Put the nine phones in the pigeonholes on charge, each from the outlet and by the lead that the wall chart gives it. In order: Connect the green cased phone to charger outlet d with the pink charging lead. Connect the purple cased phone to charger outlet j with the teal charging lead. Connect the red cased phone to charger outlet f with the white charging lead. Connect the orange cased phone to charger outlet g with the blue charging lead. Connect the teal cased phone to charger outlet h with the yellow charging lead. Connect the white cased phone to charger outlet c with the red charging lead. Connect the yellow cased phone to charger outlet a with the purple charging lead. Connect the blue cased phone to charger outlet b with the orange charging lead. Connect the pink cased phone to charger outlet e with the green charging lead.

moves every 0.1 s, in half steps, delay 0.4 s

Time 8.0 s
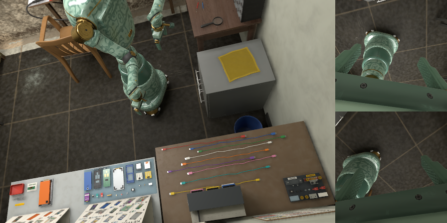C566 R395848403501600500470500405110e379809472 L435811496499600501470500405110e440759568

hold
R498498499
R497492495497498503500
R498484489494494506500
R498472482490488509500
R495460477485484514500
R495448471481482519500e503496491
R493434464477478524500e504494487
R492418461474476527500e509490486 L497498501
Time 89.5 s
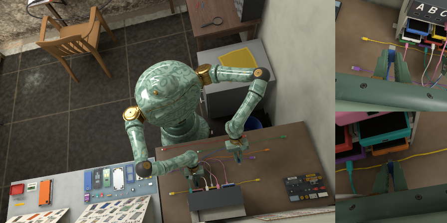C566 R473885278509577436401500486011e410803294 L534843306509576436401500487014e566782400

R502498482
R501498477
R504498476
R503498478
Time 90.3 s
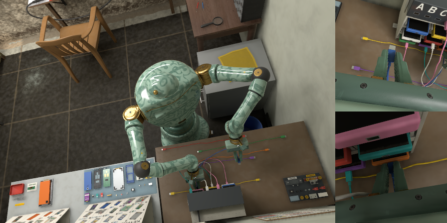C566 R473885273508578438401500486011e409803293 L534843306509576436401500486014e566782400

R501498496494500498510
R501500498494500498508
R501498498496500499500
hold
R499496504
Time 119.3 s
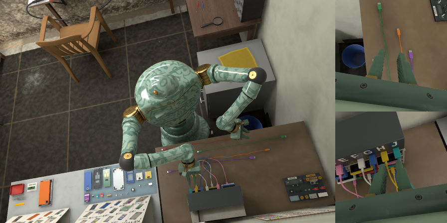C566 R467840281500576435400501500019e399775300 L552862348564577491487500401025e559777392

R446514566501540503500 L497552508502484501500
R447526562501540503500 L499526502
R450540561502538501500 L500508500499498502500
R452548560500538500500
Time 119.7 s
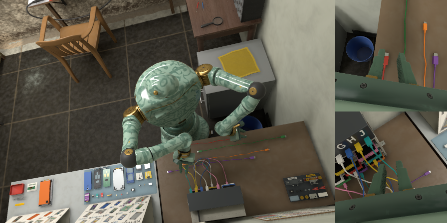C566 R455840295482576438404501528025e403772302 L551883354565576506509500400025e559792382

R455550559500540500500
R455552559502540501500e524562479
R453552558502538501500e518572479
R453550558500538500500
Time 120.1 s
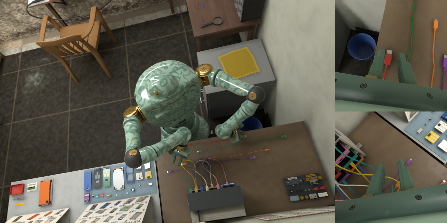C566 R444847308465576445416501554025e408776301 L551886354564577509513500401025e559795381

R455550559500538500500
R455550559502538501500
R455550557502538501500e498570489
R455552557502538501500
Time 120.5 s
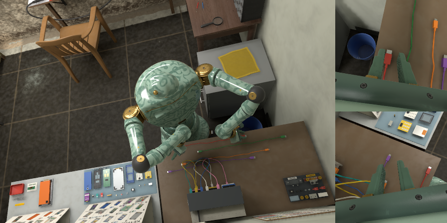C566 R434859321452577458435501576025e413790297 L551886354564577509513501401025e559795381

R461552554500538500500
R469558540500536500500
R481562525500534500500
R491554514500528500500
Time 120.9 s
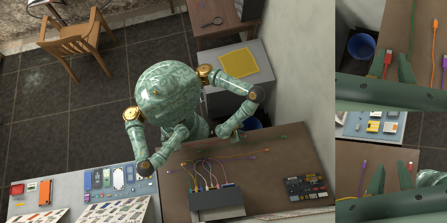C566 R425870333441577474459500591025e413806294 L551886354564577509513500401025e559795381

R498538506500518500500
R499520502500508500500
hold
R500500500
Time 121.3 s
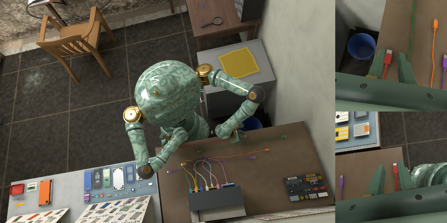C566 R420883339436576489483500599025e408822294 L551886354564577509513501401025e559795381

hold
R500500500 L497500501
R500510500501502498500 L497510503
R500520500501504498500 L495520503
R499526502 L495524503498498499500
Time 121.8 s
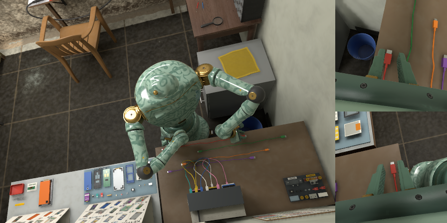C566 R420885339436576491486500599025e407824294 L551886354564577509513500401025e559795381

R499528502500502500500 L497526503
R500526500 L499524502
R500520500 L500522500
R500512500 L500514500
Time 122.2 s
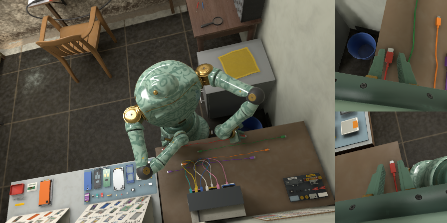C566 R420889339436577492488500599025e406826294 L550890355564577509513500401025e558797379

R499506502
hold
R500504500503500499475 L500506500500500500475
hold
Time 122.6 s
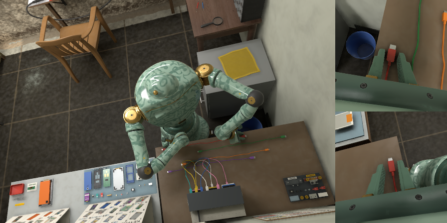C566 R420893339436577493489500599025e406829295 L550894355564576509514500401025e558801378

hold
L501506496
hold
hold
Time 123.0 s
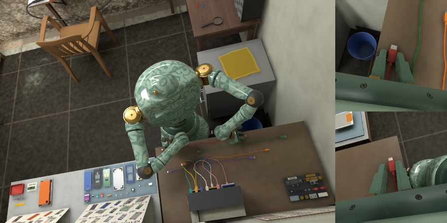C566 R420893339436577493489500599011e406828295 L550894355565576509514500401014e558801378

R497486501500500500500 L501490496
R500464500500498500500 L500472494497504501500
R510438484500490500500 L498448489499508502500
R517424468500478500500e513430492 L494434481500516500500e499452515
R529420457500470500500 L489432469501524498500e494448511
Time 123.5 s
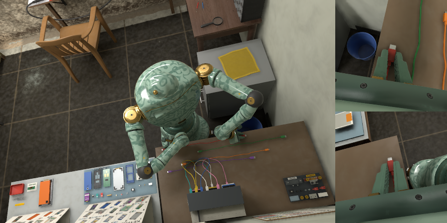C566 R420893339436577493489500599011e406828295 L550893355564576509514500401014e558800378

R540422450500464500500 L489436458501532498500e492450510
R552428452499462502500 L493440453500534500500
R563434458499462502500 L500444449500534500500
R574438464498462499500 L514452448500534500500
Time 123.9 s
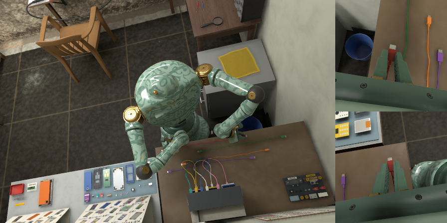C566 R424878333439577484475500597011e408814293 L549881350565576501502500400014e558790381

R580442464498462499500 L525458445500534500500
R581444466500462500500 L531462445500534500500
R581442466500462500500 L536462443501534498500
R579442466499462497500 L537464441499534497500
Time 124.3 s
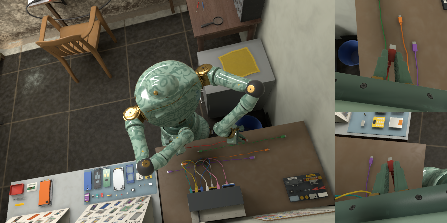C566 R437863324445577467448500586011e417794297 L550869339563576485476500403014e557781385

R579444466499462497500 L537464441498536499500
R582446464500462500500e518462529 L537464441500536500500
R586450466500462500500 L536464443500534500500e523516531
R586464464499462497500 L537464441498534499500e525526527
